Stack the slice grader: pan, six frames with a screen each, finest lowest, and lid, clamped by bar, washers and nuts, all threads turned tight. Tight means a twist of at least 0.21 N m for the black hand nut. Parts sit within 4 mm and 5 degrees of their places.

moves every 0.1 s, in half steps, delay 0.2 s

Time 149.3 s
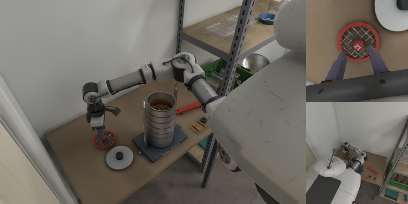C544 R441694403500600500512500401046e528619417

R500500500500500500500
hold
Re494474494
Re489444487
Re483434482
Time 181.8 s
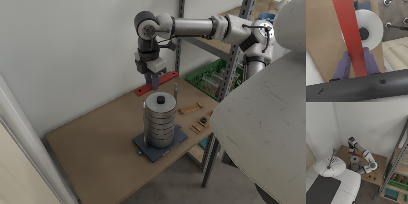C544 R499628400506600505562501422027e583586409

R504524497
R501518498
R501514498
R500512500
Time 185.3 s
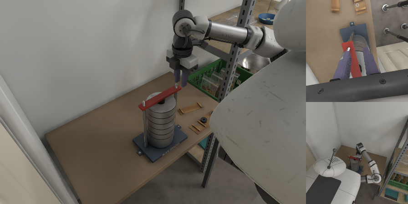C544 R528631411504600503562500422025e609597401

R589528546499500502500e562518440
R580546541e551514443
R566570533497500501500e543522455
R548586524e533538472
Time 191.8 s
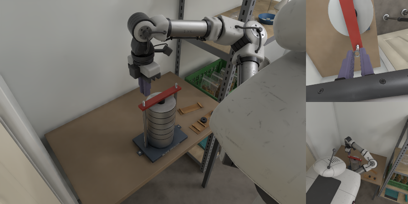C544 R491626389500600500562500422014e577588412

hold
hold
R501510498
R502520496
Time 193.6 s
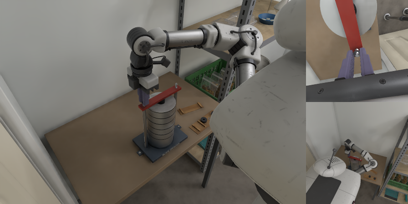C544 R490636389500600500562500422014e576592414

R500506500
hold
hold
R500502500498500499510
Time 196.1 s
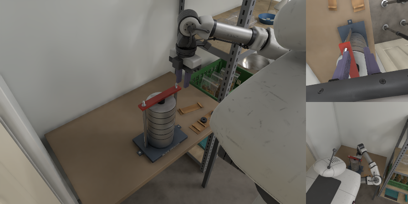C544 R529632409500600500562500422029e615598397

R574564540e552518446
R572568539e543526455
R567572536
R562578536
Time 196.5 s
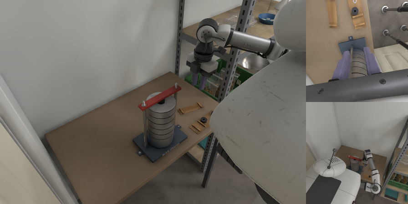C544 R546644419500600500562500422029e628602385

R557582533
R550588529
R544592524
R537596520
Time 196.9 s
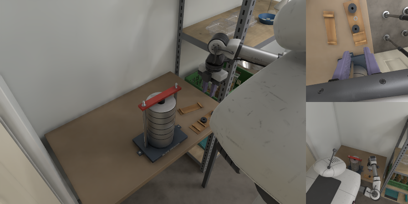C544 R560660426500600500562500422029e635613378

R528598515
R519600510
R512588507502500501500
R507570504
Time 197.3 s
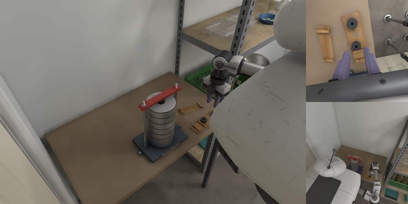C544 R569681431500600499562499422029e639624375

R504548502
R500528500
R500514500
hold
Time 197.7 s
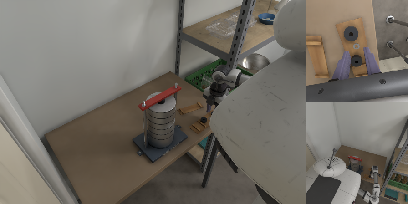C544 R571697432500600500562500422029e639631374

hold
hold
R497510501
R496522503
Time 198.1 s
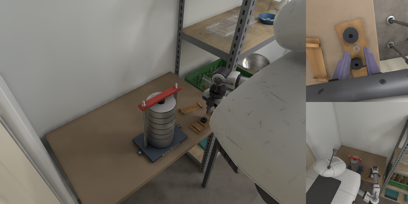C544 R571699432500600500562500422029e639632374

R497528501
R500526500
R500520500
R498514499
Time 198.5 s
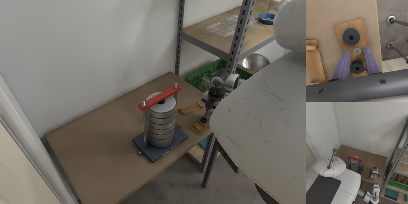C544 R570703432500600500562500422029e639634375

R500508500
R500504500
R500504500500500500471
hold
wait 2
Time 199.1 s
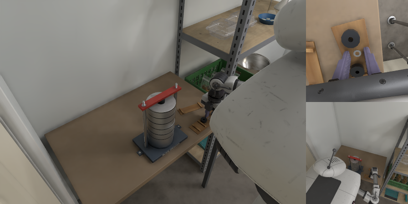C544 R570705432500600500562500422029e638635375

hold
hold
hold
hold
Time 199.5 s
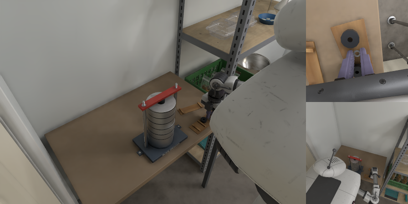C544 R570705432500600500562500422014e638635375

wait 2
R500490500
R500474500e501494498
R498444499e504476497
R495418497e502462501
R488400496e498452508
R481396494
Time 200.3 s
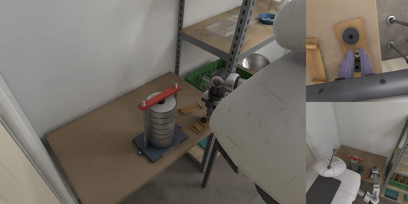C544 R570699432500600500562500422014e639633375

R472396489
R463398484
R451402481498500499500
R443408478
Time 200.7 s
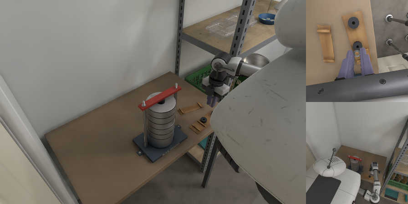C544 R566677431500600501562500422014e638622377

R435416476
R430420474
R425422471
R422424472
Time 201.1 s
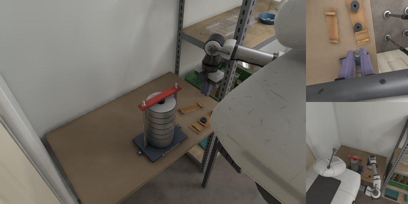C544 R554657426500600500562500422014e632610383

R424426472
R427428472
R430432474
R437440477
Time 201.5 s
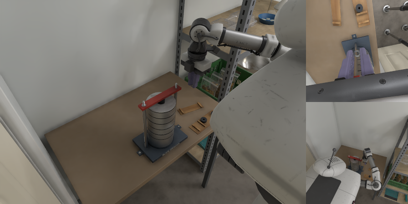C544 R537640420500600500562500422014e621598392

R452456483
R468474487
R483494493
R492506498
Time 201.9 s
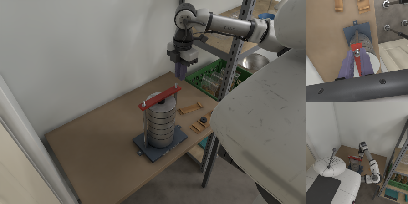C544 R524628415500600500562500422014e610589397

R496508498
R500504500
hold
hold
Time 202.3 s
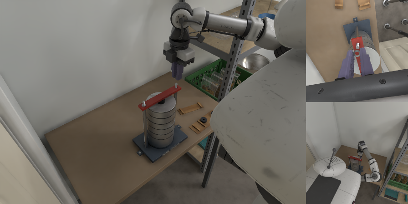C544 R521627414500600500562500422014e608588398

R501508498
R501518498
R501522498
R501522498
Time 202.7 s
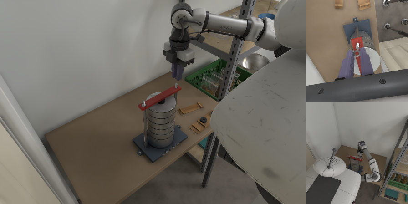C544 R522628414500600500562500422014e608589398

R500520500
R500516500
R500512500
R500510500
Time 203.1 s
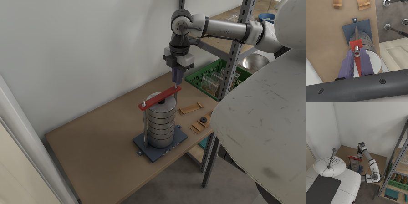C544 R522633414500600500562500422014e609591398

hold
hold
hold
R500508500e498496495
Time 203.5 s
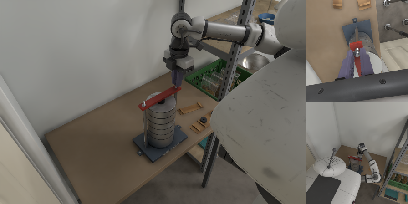C544 R522635414500600500562500422014e609592399

R500518500e499502497
R500518500
R500514500
hold
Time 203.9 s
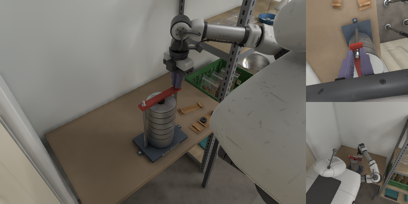C544 R522637414500600500562500422014e610592398

hold
R500500500
hold
R500500500500500500510
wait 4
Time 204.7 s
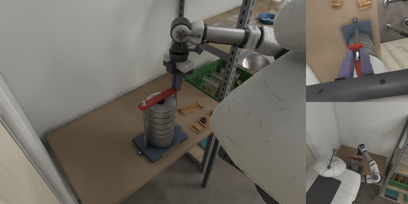C544 R522639414500600500562500422014e610592398

hold
R500498500
R500488500
R500476500
R502462501
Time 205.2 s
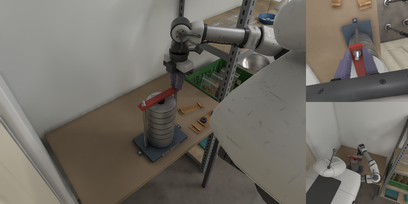C544 R522638414500600500562500422024e610592398

R508458502
R519478508
R533506511500498500520
R550536518
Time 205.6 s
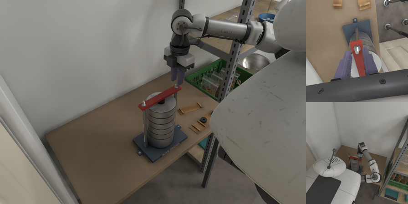C544 R522631414500600500562500422024e610590397

R563558523
R573568526
R574572527500498500500
R573576526e550550463
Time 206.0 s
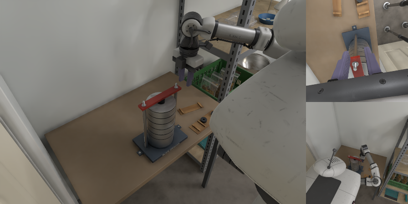C544 R532638417500600500563500422038e618597394

R566580525501498498500
R561584522501498498500
R554590518500496500500
R548594517
